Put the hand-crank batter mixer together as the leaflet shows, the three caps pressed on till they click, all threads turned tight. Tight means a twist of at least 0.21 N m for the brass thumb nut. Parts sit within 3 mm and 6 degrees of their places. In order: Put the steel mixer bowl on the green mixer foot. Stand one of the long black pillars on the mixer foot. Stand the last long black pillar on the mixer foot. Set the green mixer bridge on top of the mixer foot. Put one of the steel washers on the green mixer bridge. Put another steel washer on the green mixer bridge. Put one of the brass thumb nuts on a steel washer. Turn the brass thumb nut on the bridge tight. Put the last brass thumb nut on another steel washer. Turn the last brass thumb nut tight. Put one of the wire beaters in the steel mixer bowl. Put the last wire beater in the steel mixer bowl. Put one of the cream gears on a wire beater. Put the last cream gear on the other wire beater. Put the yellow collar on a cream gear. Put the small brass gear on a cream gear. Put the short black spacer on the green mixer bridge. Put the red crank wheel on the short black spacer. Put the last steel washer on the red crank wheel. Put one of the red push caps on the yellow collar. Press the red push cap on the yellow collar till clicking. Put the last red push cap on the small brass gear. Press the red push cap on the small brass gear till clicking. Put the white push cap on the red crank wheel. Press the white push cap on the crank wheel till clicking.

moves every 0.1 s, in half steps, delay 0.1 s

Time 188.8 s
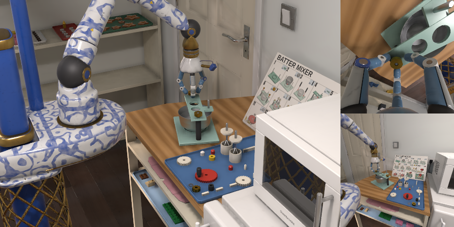C527 R510706700500600500415500448036t500474646i523513646m477513647e444597690

R500500500500452500500
R500500498500422500500
R500498500500400500500
R500498500498390502500
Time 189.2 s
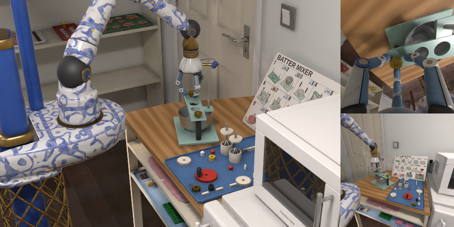C527 R510706700500600500443500418036t500474646i523513646m477513647e446596687

R500500500498388502500
R500500500500388502500
R500500500502388502500
R500498500500386502500
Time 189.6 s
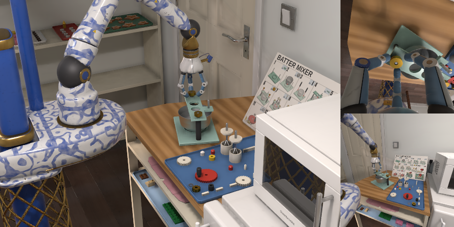C527 R510706700500600500519500402036t500474646i523513646m477513647e449593682

R500500500500386500500
R500500500500388500500
R500498500500388502500
R502498500500388502500
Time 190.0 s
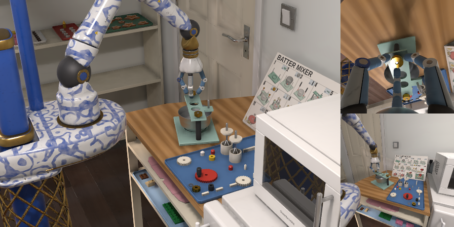C527 R510706700500600500585499447036t500474646i523513646m477513647e452592675

R502500500500388502500
R500500500500388502500
R498500500500388502500
R500500500500388502500
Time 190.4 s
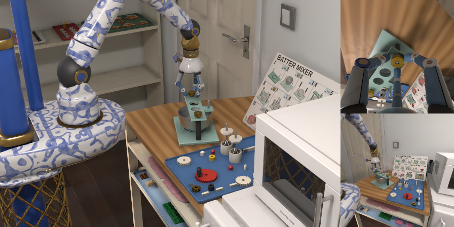C527 R510706700500600500597500526036t500474646i523513647m477513647e456591670

R500500500500388500500
R500500500500388500500
R500500500500388502500e512502481
R500500500498388502500
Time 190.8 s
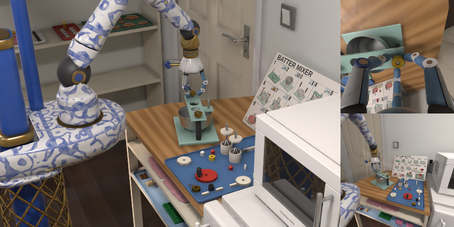C527 R510706700500600500548500588036t500474646i523513647m477513647e459591664

R500500502498386500500
R500500500500388500500
R500500500500388502500
R500500500500388502500
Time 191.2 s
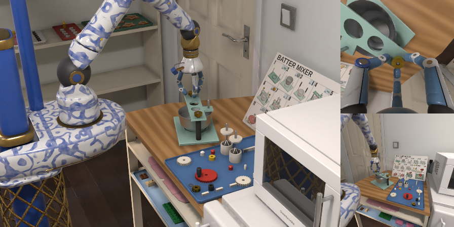C527 R510706700500600500469500595036t500474646i523513647m477513647e462592660

R500500500500388500500
R500500500500388500500
R500500500500388500500
R500500500500388500500
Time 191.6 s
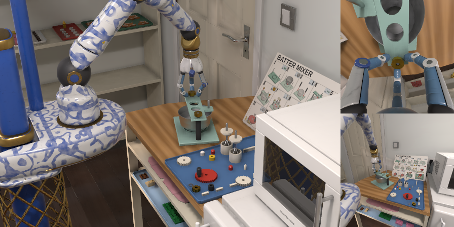C527 R510706700500600500410500543036t500474646i523513647m477513647e466593654

R498500500498390500500
R498500500498410500500
R500498500500434500500
R500500500500464502500
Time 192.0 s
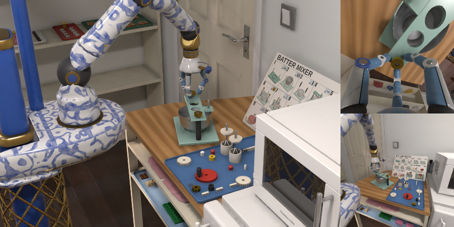C527 R510706700500600500403500474036t500474646i523513646m477513647e469595649

hold
hold
hold
hold
hold
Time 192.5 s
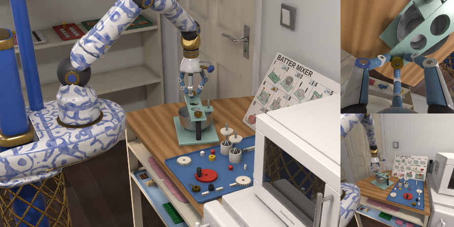C527 R510706700500600499407499464036t500474646i523513647m477513647e470596648

Rt500502500i498499500m503499500
R500498502t500505500i496498500m505498500
Rm505497500
Rt500505500i496498500m505497500
Rt500505500i496498500m501499499
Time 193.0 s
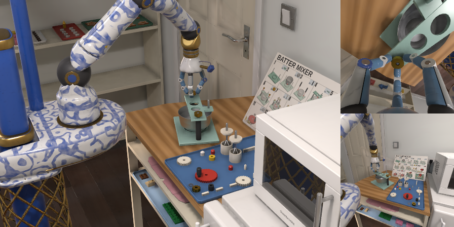C527 R510706700500600499407499464028t500478646i520511647m481511647e470596648

R500500498i496497500m500500499
Rt500501499i497498499m505497498
Rt500505497i492495496m512493495
R500500500502504500500t500509496i489493494m515491493
R500500500502522498500i489494494m514492494
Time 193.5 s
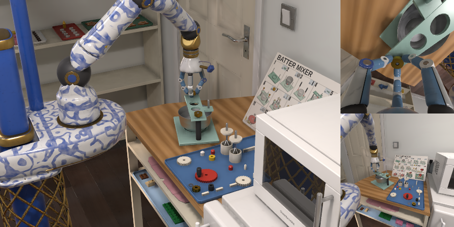C527 R510706700500600500407499464024t500480646i518510647m482511647e470596648

R500500500500546498500
R500500500500576500500t500509496i488494494m513491493
R502500498500600500500m513491494
R502498498500610500500t500510495i486494493m514490492
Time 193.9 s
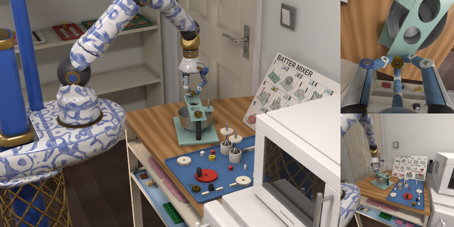C527 R510706700500600500400500504023t500481646i518510646m483511647e468595650

R500498498500612500500t500511494i485492492m516489491
R500500498500614500500t500512495i484492492m517489491
R500498498500614500500
R500498498500614498500
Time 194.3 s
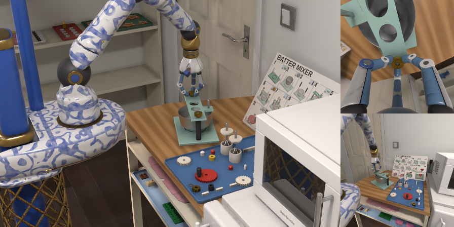C527 R510706700500600500435500576023t500481646i517510646m483511647e465593656

R500498500500612498500
R500498500500612500500
R500498500500612500500
R500498498500612500500
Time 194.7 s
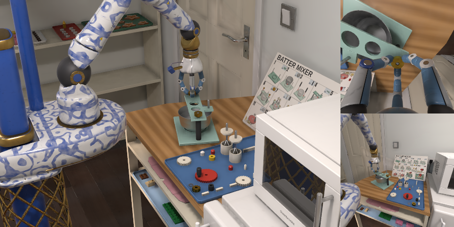C527 R510706700500600500510500599023t500481646i518510646m483511647e461591661

R500500498500612498500
R500498498500612498500t500512494m516488491
R500498498500614498500
R502498500500614500500
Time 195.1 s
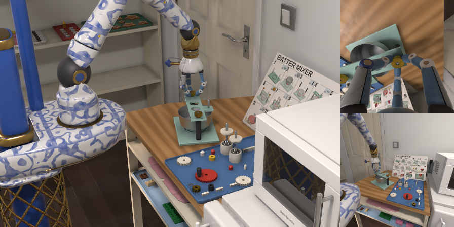C527 R510706700500600500579500561023t500481646i518510646m483511647e458591667

R502498498500612500500
R500498498500612498500
R500498498500612498500
R500498498500612498500i483494492m514489492
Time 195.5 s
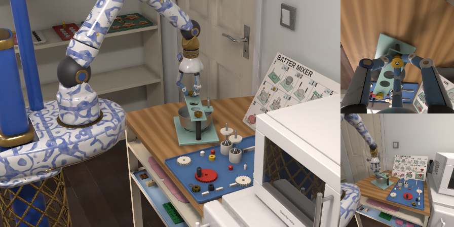C527 R510706700500600500599500484023t500480646i518509646m484510647e455591672

R500498498500614498500
R500498498500614498500
R500498498500612498500
R500498498500612498500
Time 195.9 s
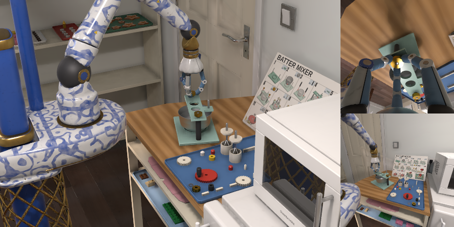C527 R510706700500600500556500417023t500480646i517509646m483509647e451592678

R500498498500612498500
R500498498500612498500
R500498498500612498500
R500498498500614498500
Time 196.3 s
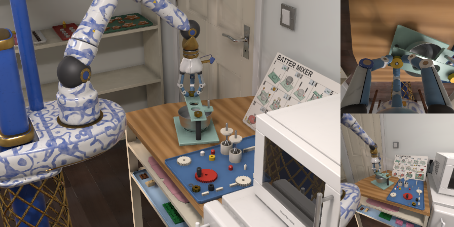C527 R510706701500600500479500402023t500480646i516510646m482509647e448594683

R500498498500610498500i486493493m517490491
R500498498500590500500
R502498498500566500500t500510496i490494495m513493494
R502498498498536500500t500504498i497498498m505497498
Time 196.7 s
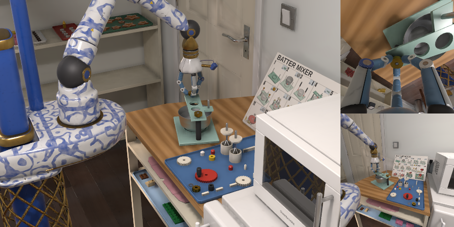C527 R510706701500600501420500440023t500480646i516510646m482509647e445597689

Rt500499500i501500500m500499500
Rt500498500i501500500m499500500
Rt500498500i501501500m499500500
Rt500497500i502501500m499500499
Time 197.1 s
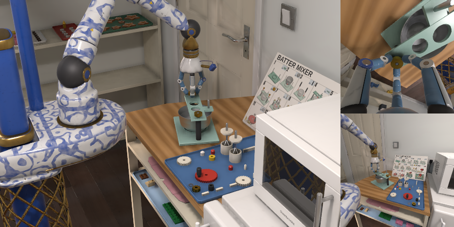C527 R510706700500600500414500449027t500478646i517511646m479510648e444598691

Rt500495500i504502500m496502499
Rt500496500i505502500m497503498
Rm498503499
Rm500502500
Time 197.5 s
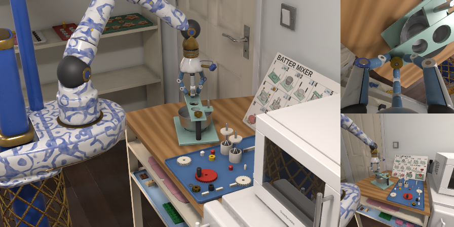C527 R510706700500600500414500448036t500474646i521513646m476512646e444598691

hold
Rm501500500
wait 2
R500500500500478500500
R500500500500452500500
R500500500500422500500
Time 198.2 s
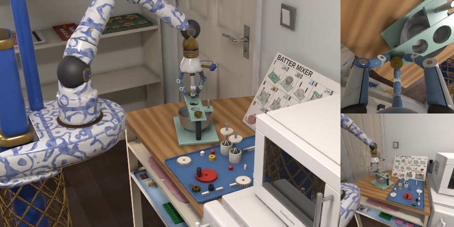C527 R510706700500600500417500444037t500474646i522514646m477514647e444597690

R500500498500400502500
R500498500500390502500
R500498500500388502500
R500498500500386502500
